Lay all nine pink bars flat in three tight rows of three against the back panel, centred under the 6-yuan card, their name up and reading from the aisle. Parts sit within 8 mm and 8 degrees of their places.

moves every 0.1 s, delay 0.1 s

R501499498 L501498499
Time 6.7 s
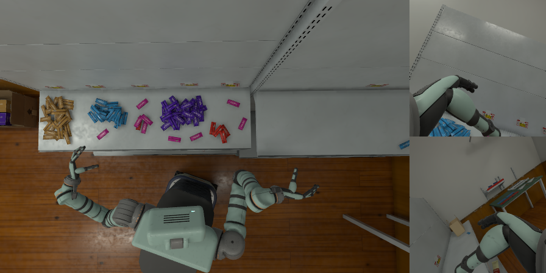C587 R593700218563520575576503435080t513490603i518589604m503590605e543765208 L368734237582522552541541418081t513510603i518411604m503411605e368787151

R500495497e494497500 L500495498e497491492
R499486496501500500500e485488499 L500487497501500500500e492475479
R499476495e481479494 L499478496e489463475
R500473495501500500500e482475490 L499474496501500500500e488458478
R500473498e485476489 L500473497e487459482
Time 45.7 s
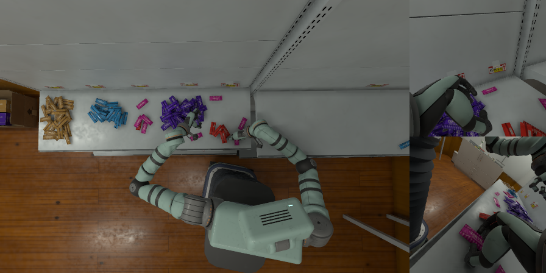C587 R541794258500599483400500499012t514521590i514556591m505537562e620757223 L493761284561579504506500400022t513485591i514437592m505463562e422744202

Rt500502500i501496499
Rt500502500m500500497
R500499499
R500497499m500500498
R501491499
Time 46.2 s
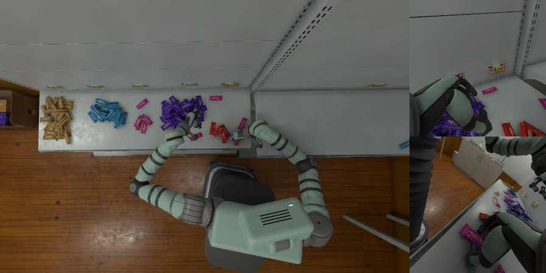C587 R540793259500598483400500499011t515522590i515555591m505537557e620757223 L492761284561579504506500400022t513485591i514437592m505463562e422744202

R501486501499502500500
R500484506498506500500t499503499i500496499m500500499 L501498498
R499485511497510500500t500501499i500497499m500500498
R498488515496513501500
R497492518496516501500
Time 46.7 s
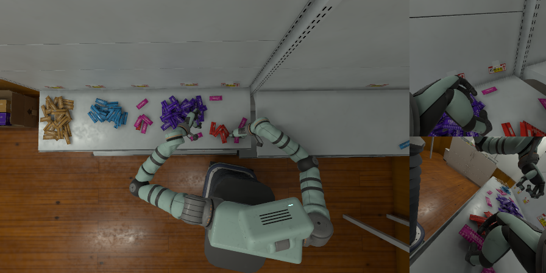C587 R540787262498598479401500510011t515522591i515555591m505537556e620754226 L493761283561579504506500400022t513485591i514437592m505463562e421744202

R497495520495517501500m500500501
R498495520495517502500
R498495520496518502500
R497496520496518502500t499502499m500500499
R497497520496517503500i501496499
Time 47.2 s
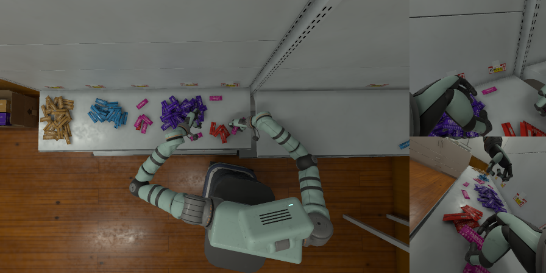C587 R537785275486595471411500545011t515522590i515555591m505537556e617751228 L493761283561579504506500400022t513485591i514437592m505463562e421744202

R498497519496517503500t500503498i501495498m500501498
R498497519496518503500t500504498
R498497519497518504500i501494497m500501498
R498498519497517504500
R498498519497517504500
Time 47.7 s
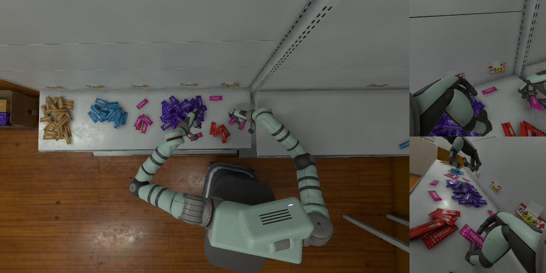C587 R535784285471591471428500570011t515522590i515555592m505538554e615751229 L493761283561579504506500400022t513485591i514437592m505463562e421744202

R498498520497517504500
R497498519497517504500
R497498519498518505500
R498499519499518505500
R498500519499517505500
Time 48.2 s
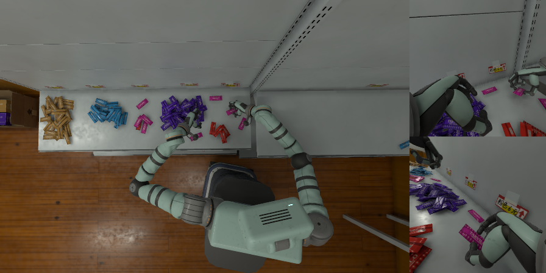C587 R533784299454586479458500591011t515522591i515555592m505538553e610751230 L493761283561579504506500400022t513485591i514437592m505463562e421744202

R497499519499517505500
R497500519499518505500
R497501518499518505500
R498501517500516505500
R498502515500514504500
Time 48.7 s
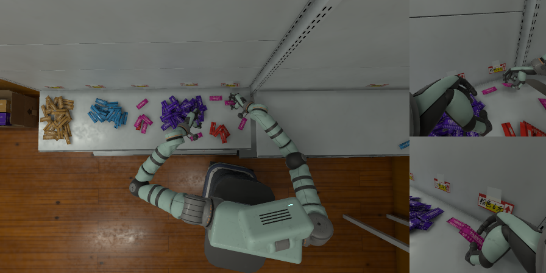C587 R531785310441580494490500599011t515522591i515555592m505538553e604751230 L492761283561579504506500400022t513485591i514437592m505463562e421744202

R498501509500510503500
R500500503501505501500
R500499500t499502499i500496499
Rt499500499i500497499m500500501
Rm500499502
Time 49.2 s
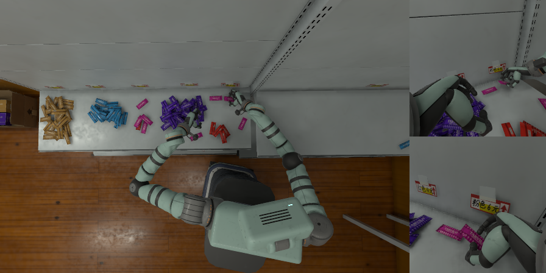C587 R530786313438579500499500600012t514522591i514555592m505538553e601751230 L493761283561579504506500400022t513485591i514437592m505463562e421744202

hold
Rm500499502
hold
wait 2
R501500498
R501502498
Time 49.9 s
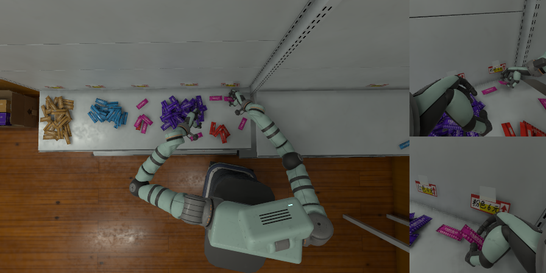C587 R530786313439579500499500600011t514522590i514555592m505537556e601751230 L493761283561579504506500400022t513485591i514437592m505463562e421744202

R501508500
R501513502500501500500
R501512503
R501509503i500498499
R501505501i500499500
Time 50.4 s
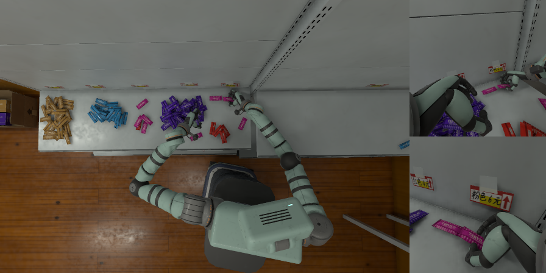C587 R530792315438579500500500600012t514521590i514555592m505537556e599751230 L493761283561579504506500400022t513485591i514437592m505463562e421744202

R501501499500500500500t500499500i500501500
hold
Rt500498500i500502500
R501499499t500497500i500503500
Rt499495500i499506500m500500501
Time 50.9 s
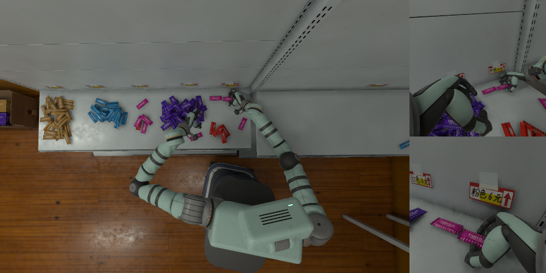C587 R530793315438579500500500600014t514520590i514557592m505537556e597750230 L493761283561579504506500400022t513485591i514437592m505463562e421744202

Rt499495501i499507500m500500504
Rt499496500i499506500m500500505
Rt499497500i499504500m500500504
R500498498 L498498500500501501500
R500496498t500500501i499500500m500500503 L493499500500502502500
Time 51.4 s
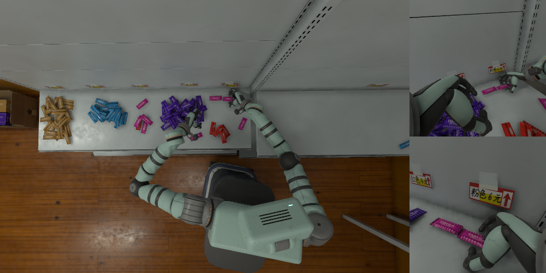C587 R530793315439579500500500600024t513514590i513564591m505536560e597750230 L492761283561579503506500400022t513485591i514437592m505463562e421744202

R501491496t500503500i500496500m500500501 L481500500499506505500e494489497
R503485492t501505499i501495499m500500498 L469501501499509509500e491481497
R511478487500501500500t501506499i501494499 L462502502499511511500e491479498
R519473483500502500500t500499500i499502500m500500501 L459504502499513512500e493483500
R529471480500503501500i499504501e539508492 L458505502499514513500e495487501
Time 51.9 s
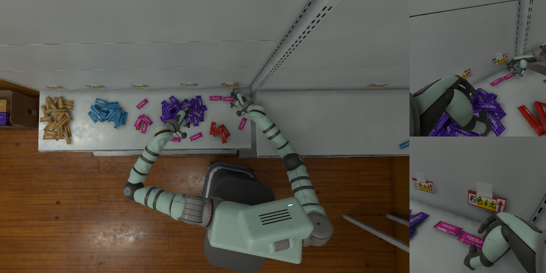C587 R533786312439579501501500600016t514518590i514559591m505536560e603753228 L477763284549587493491498400022t513485591i514437592m505463562e418737200

R536472478500504501500e544505490 L458506502500513513500e497491502
R540473476500505500500e541505486 L458507502501513513500e499494502
R541476475499505500500 L458509501501513513500e500497504
R542477475499504500500 L458509502502513513500
R543479475500504500500 L458509502502514513500
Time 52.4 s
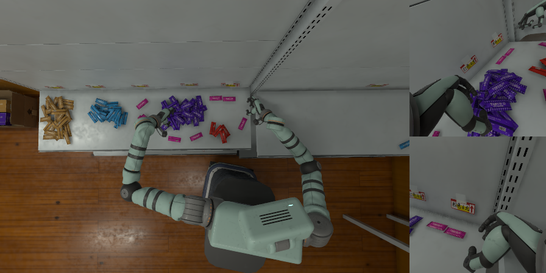C587 R556771298439579507511500599022t513515590i513563592m505536562e629758219 L449769286522596484464493407022t513485591i514437592m505463562e416732200

R544481475500505500500 L459510502503514513500
R544483475499505500500 L459511502504513513500
R545484475499505500500 L460512502504513513500
R545485474500505500500 L461512501504513512500
R545486474500505500500 L465512501504512510500
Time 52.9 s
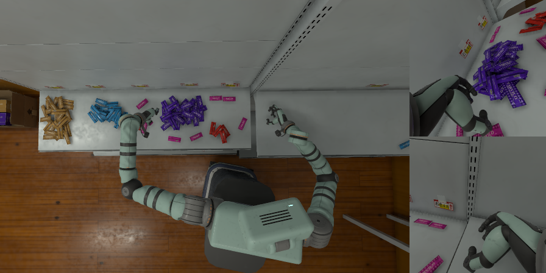C587 R581762285440579514522499598022t513515590i513563592m505536562e649757205 L425777287497599488443489418022t513485591i514437592m505463562e417734202

R545488474499505501500 L472510501504510508500
R546490474499506500500 L483506500502506506500
R546491474500506500500 L493502500501502504500
R547493474500505500500
R547495474499505500500
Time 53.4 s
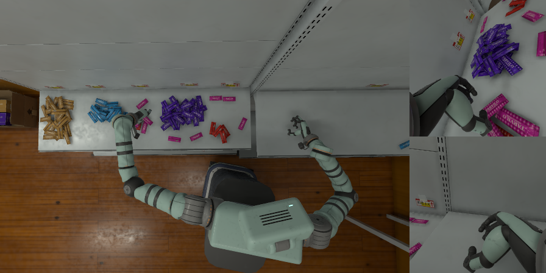C587 R603758273442579520531500595022t513515590i513563592m505536562e663752189 L416780288487599493436486424022t513485591i514437592m505463562e418735203

R546497474500506500500
R546499474500506500500e514486452
R545501474500505500500e509488453
R543504476500505500500e504490457
R535507481500505500500
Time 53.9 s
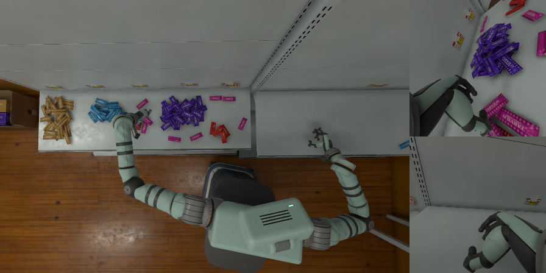C587 R630758258444579526541500591022t513515590i513563592m505536562e673742158 L416780288487599493436486424022t513485591i514437592m505463562e418736203

R526508486
R515506491500502500500
R507503496
hold
hold
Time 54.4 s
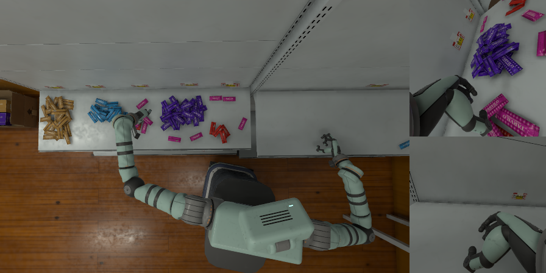C587 R638761254445579528545500589022t513515590i513563592m505536562e672742150 L416780288487599493437486424022t513485591i514437592m505463562e418736204

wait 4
L500500499
L500503498501500499500
L499509496502500499500
L498514495502501499500
L498517496
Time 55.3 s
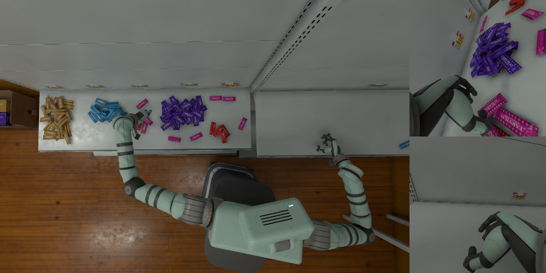C587 R638761254445579528545500589022t513515590i513563592m505536562e672742150 L416784287488599494436488424022t513485591i514437592m505463562e419739202

L499517498501500500500t500497500i500503500
L500512498t501495500i501505500
L500507498t501495500i501505500
L500503499i501505500
Lt500498500i500505500
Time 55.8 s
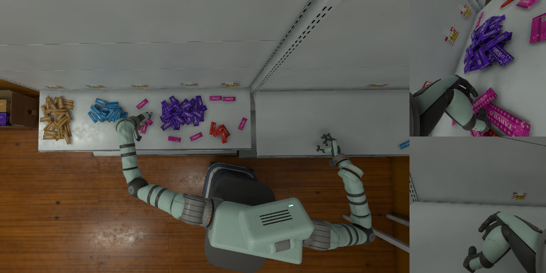C587 R638761254445579528545500589022t513515590i513563592m505536562e672742150 L415791286488599496436489424016t514481591i514442592m505463562e421742202

L500499499t500498500i500505500
Lt500500499i500501500
Li500502498
Lt500497498i501505497m500500497
Lt500495499i501506497
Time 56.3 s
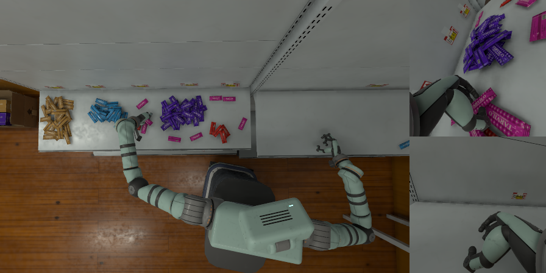C587 R638761254445579528545500589022t513515590i513563592m505536562e672742150 L415792286488599496436489424013t514480590i514445592m505463562e421743202

hold
Lt500495498i501507497m500500497
L500496499
L500493499m500500497
L501487499e499498501
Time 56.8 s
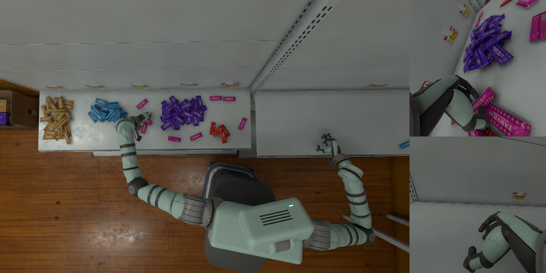C587 R638761254445579528545500589022t513515590i513563592m505536562e672742150 L415791286488599496436489424012t515478591i514445592m505463558e421742202

L501482499m500500498
L500485499
L500490499m500500498
L500494500
hold
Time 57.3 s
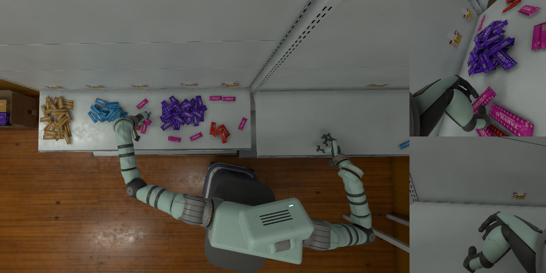C587 R638761254445579528545500589022t513515590i513563592m505536562e672742150 L415785286488599496436489424012t515478591i514445592m505463554e419740201

Lm500499498
hold
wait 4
L503496499500499499500
L508492500500498498500
L519485503498496497500
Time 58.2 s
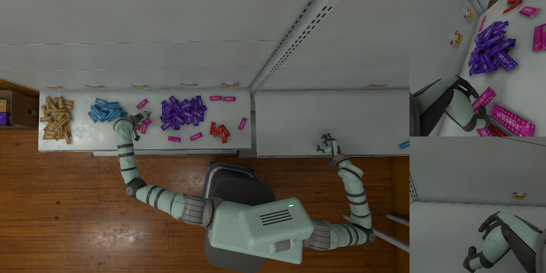C587 R638761254445579528545500589022t513515590i513563592m505536562e672742150 L416784286489599496436489424012t515478591i514445592m505462552e419740201

L530480506497494495500
L540479508497491493500
L546480509496490491500
L548483509496490490500
L549486509496490490500
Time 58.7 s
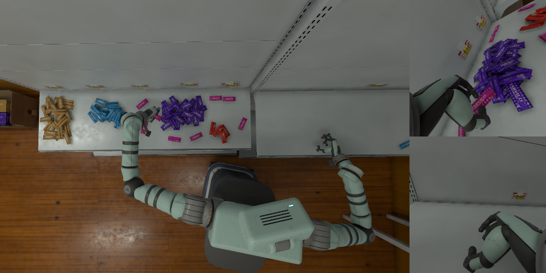C587 R638761254445579528545500589022t513515590i513563592m505536562e672742150 L437774291502599488448491415012t515478591i514445592m505462552e418734205

R500499498 L550489510497489490500e505502515
L550491510497489489500e507506516
L550493509498490489500e509508516
L551495510498490489500e511510517
L551498510499489489500e513514518
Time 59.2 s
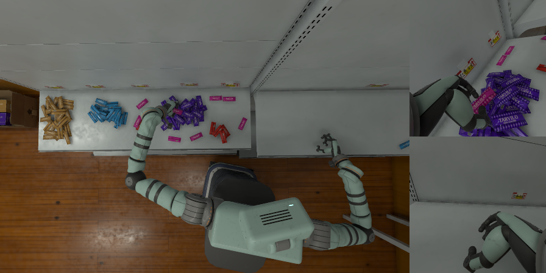C587 R638761254445579528545500589022t513515590i513563592m505536562e672742150 L465770297524596485464494407012t515478591i514445592m505462552e422736214

L550501510499489489500e515518517
L550503510499490489500e519521517
L551504510500490489500e522524517
L551507509500489489500e525527515
L549510509501490489500e529529513
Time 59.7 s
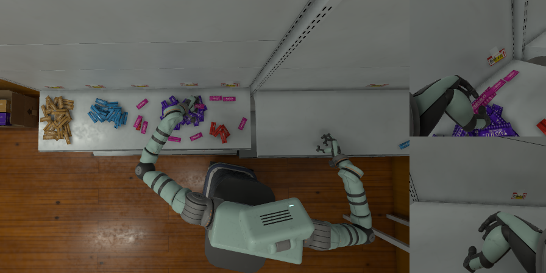C587 R638761254445579528545500589022t513515590i513563592m505536562e672742150 L491772302543590489481497402012t515478591i514445592m505462552e429744222

L547512509501491490500t498495498e532530510
L544515508501491491500
L536516507501492492500
L525515505501494494500
L514510502501497497500
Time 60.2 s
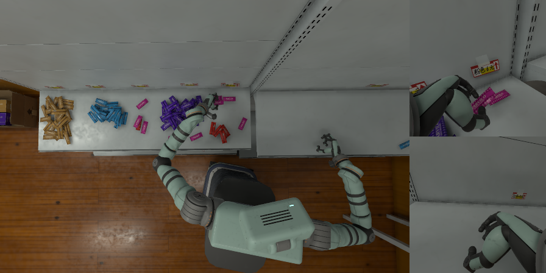C587 R638762254445579528545500589022t513515590i513563592m505536562e672742150 L518780308560580499499499400012t514478591i514445592m505462552e448761227

L505504500
hold
L500499499
hold
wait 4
L498499500
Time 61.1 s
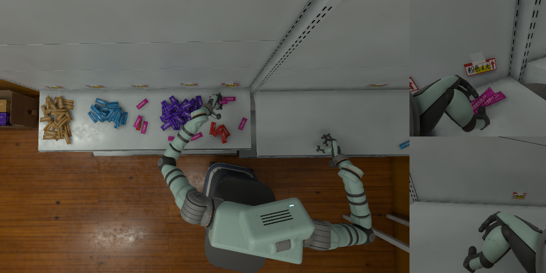C587 R638761254445579528545500589022t513515590i513563592m505536562e672742150 L520782308562579500501500400012t514478591i514445592m505462552e449762226

hold
L499498499
hold
hold
B500496500
B501484500
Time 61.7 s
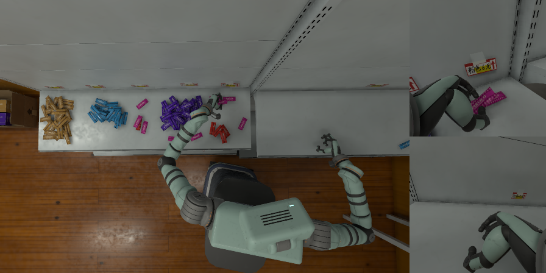C587 R638761254445579528545500589022t513515590i513563592m505536562e672742150 L520782309562579500501500400012t514478591i514445592m505462552e449762226

B503468499
B505456499
B505451499
B504453499
L497499499 B503462499
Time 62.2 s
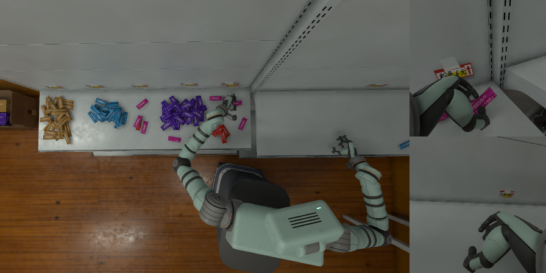C587 R663762251445578528545500589022t513515590i513563592m505536562e695742147 L545782306561579500500500400012t514478591i514445592m505462552e473762224

B502477500
hold
hold
hold
hold
